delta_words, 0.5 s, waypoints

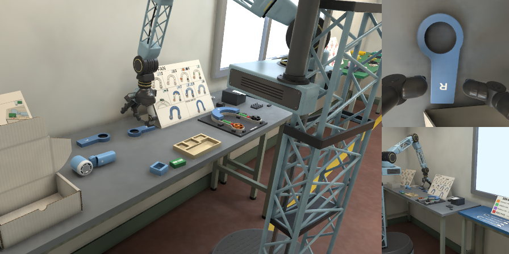R -185 580 1348, -5 100 5, -68 -7 73, 42, tips 0 -34 158, 30 124 157, 0 31 160, -30 125 157. Base. Camera 626, 3 40 92, 100 -7 0

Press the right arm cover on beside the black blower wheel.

R left 2 down 26 near 2 cw 1 close 1t500500500i500500500m500500500r500500500 B500500500
